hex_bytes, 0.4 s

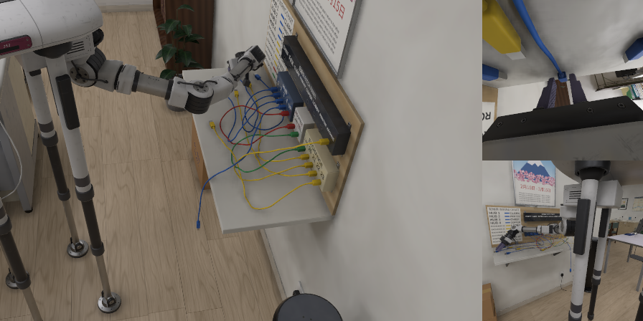R 66 1168 1776, -30 70 65, -91 0 -42, 27. Base. Camera 1988, 6 69 72, 100 -8 0

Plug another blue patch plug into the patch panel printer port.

8018047FF800800800FFF800800800
